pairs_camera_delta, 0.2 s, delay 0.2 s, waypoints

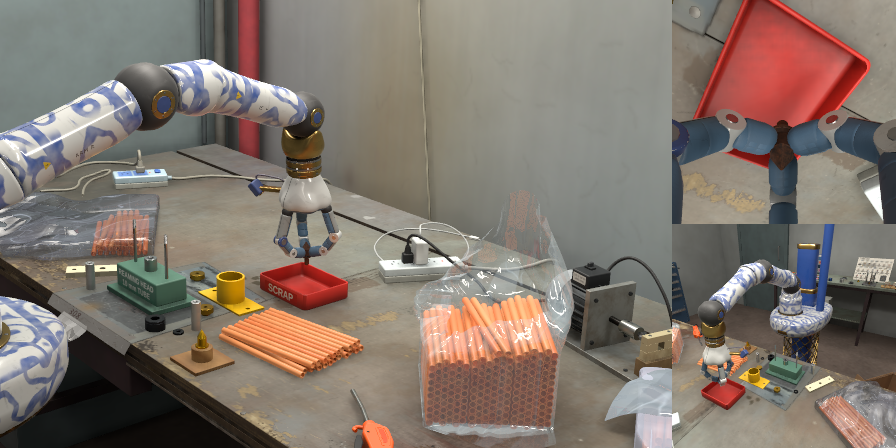R -50 53 1875, 2 93 37, 76 -25 60, 9, tips 0 -14 132, 10 6 132, -11 6 132. Base. Camera 718, 2 -95 -32

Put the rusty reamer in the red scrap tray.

position x=+4 y=+3 z=+3 rotation rx=+0.2 ry=+0.1 rz=-0.4 grip=-9 thumb thumb_x=+0 thumb_y=+6 thumb_z=-4 index index_x=-8 index_y=-4 index_z=-6 middle middle_x=+8 middle_y=-6 middle_z=-6 | base forward=+0 left=+0 turn_left=+0.0
